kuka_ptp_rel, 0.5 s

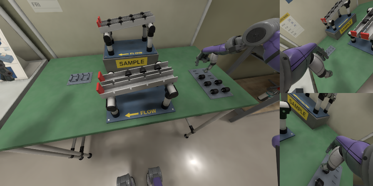R joints 69 81 -36 99 82 -59 3, 513 -423 967, 0 0 -100, 98 19 -1, 28, tips 15 17 124, 15 76 125, 6 44 74, -10 40 66. L joints 152 93 -96 125 94 -77 18, 409 330 1097, 0 -1 -100, -96 29 0, 46, tips 15 -16 124, 24 -77 125, 7 -77 126, -10 -40 66. Torso joints 405. Base. Head -11 52. Camera 168 -15 1278, 60 -12 -79, -20 -98 0

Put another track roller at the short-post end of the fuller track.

R: PTP_REL {A1 -4.92, A2 0.17, A3 -1.90, A4 -7.06, A5 -3.80, A6 7.36, A7 4.70}
L: GRIP(45.9)
